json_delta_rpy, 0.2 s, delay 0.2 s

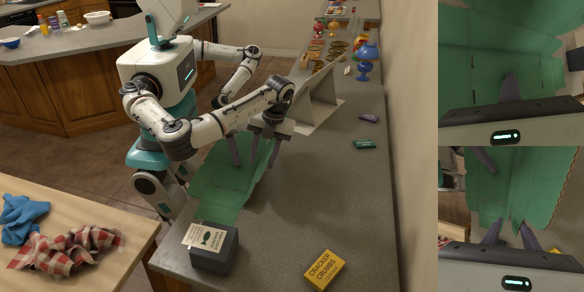R 453 -268 184, -17 2 -99, 98 -11 -17, 50. L 338 -89 18, 33 -52 -79, -7 -85 52, 0. Base. Camera 514 -996 781, -21 78 -59, 97 21 -7

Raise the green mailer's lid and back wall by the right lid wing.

{"right": {"position": {"x": -4.1, "y": -12.0, "z": -13.3}, "rotation": {"roll": 2.5, "pitch": 0.1, "yaw": -11.5}, "grip": 0.29}}
